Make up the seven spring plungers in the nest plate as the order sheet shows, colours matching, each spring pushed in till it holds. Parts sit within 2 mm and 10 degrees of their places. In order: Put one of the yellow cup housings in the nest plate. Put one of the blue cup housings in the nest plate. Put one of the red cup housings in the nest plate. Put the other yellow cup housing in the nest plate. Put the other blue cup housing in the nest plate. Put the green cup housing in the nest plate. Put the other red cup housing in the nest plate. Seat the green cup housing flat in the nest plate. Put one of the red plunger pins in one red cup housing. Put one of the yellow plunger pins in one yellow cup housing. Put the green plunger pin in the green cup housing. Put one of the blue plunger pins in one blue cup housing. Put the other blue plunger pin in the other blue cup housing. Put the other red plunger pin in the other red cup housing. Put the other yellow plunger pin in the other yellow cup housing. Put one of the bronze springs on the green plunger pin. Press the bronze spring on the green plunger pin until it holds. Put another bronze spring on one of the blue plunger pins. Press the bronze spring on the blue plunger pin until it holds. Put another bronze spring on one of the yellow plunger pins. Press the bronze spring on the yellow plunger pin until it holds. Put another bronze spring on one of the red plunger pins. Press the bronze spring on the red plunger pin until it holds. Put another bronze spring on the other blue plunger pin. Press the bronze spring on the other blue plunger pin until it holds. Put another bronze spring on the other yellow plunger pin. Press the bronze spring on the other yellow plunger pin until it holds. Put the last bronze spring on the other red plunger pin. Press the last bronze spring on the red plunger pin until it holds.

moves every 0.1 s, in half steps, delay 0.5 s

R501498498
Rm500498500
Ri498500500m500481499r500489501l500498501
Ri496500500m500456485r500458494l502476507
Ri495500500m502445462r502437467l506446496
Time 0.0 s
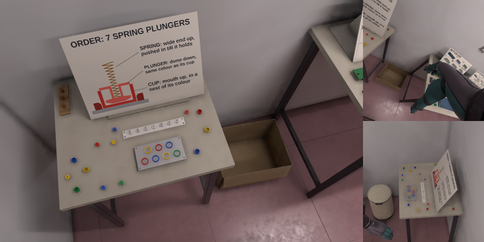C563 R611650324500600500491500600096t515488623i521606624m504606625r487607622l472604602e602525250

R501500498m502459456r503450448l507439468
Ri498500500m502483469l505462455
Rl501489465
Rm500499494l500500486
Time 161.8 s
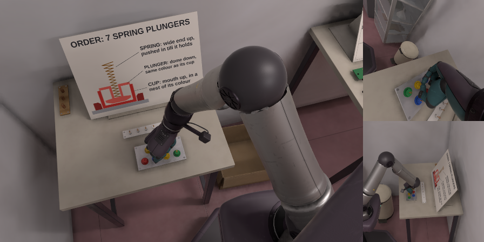C563 R478722336499599513430509429000t517537607i519551608m507543571r490540563l479540556e521593314

R502494500t500501499i500499499
R504492499499500502500t500501500i500499500
R510492506491500504500t500498500i500502500
R515494511483500508500t500495500i499505500
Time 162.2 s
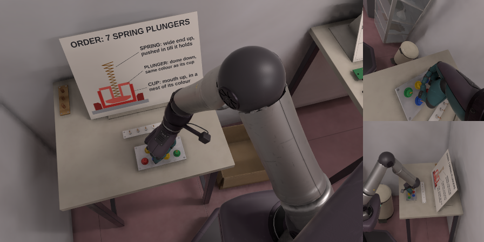C563 R478723336499599513430509429000t517537607i519551608m507543571r490540563l479540556e521593314

R518496514474498513500t500493500i499510500m500500501r500500501l500500501
R515498513470498513500t500498500i499508500m500500502r500500502l500500502
R510500508476498512500
Rt500502500m499500502r500500502l500500502
R504502499
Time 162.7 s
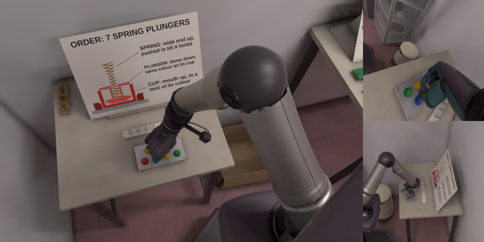C563 R479722336498599512430507429000t517536607i519551608m507543571r490540563l479540556e522593314

R502504500
R502508500
R502510500m500500501
R501512498
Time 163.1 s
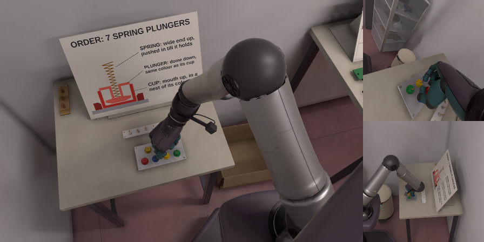C563 R481722338492600498431493428004t517532607i518561608m507543572r490540565l479540558e524597322

R501510498
R501508498
R502506500
hold
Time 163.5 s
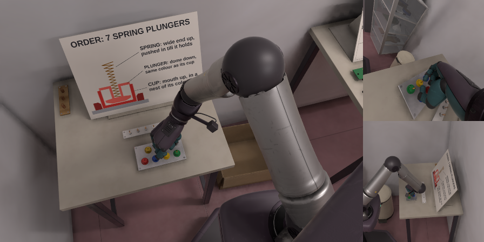C563 R481722338491599495431490428004t517533607i518561608m506543574r490540566l478540559e524598323

hold
hold
hold
R502498500
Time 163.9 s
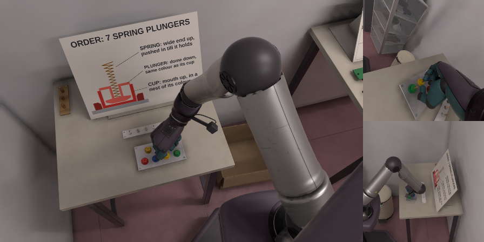C563 R481724338491599495431490428004t517533607i518561608m506543574r490540566l478540559e523599324

R502494500
R502486500i499500502
R502480500
R497480505502502500500
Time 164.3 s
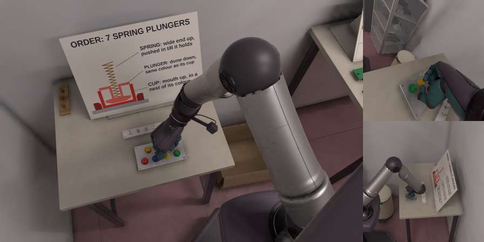C563 R481725338490599495431490428004t517533607i518561607m506543574r490540566l478540559e523600325

R490484517506502499500i500499500
R479490538508500500500i500499499
R469494559510500500500
R457498583512500499500i500500499
